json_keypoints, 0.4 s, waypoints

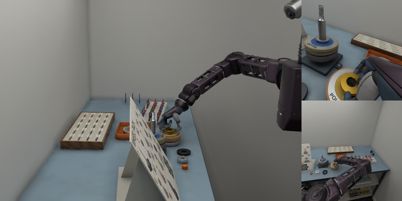R 524 -166 951, -8 46 -88, 99 16 -1, 25, tips 13 14 90, 13 65 91, 5 37 61, -8 34 55, -18 33 49. Base. Camera 385 1322 1492, 14 -95 -26, -99 -15 2
{"arm": {"points": [534.0, -220.8, 1057.1, 502.5, -169.2, 951.0, 546.5, -162.1, 950.7], "thumb": [13.1, 13.5, 90.4], "index": [13.3, 64.8, 91.4], "middle": [5.3, 36.5, 61.2], "ring": [-8.4, 33.6, 54.8], "little": [-18.2, 33.0, 49.2]}, "base": [0.0, 0.0, 0.000]}

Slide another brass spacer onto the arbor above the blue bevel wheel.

{"arm": {"points": [534.4, -220.9, 1063.4, 510.6, -168.5, 957.2, 538.9, -163.7, 957.1], "thumb": [14.0, 22.8, 89.4], "index": [14.4, 55.3, 89.2], "middle": [5.4, 36.6, 56.1], "ring": [-8.4, 33.5, 50.8], "little": [-17.0, 34.0, 46.4]}, "base": [-0.3, 0.6, 0.000]}
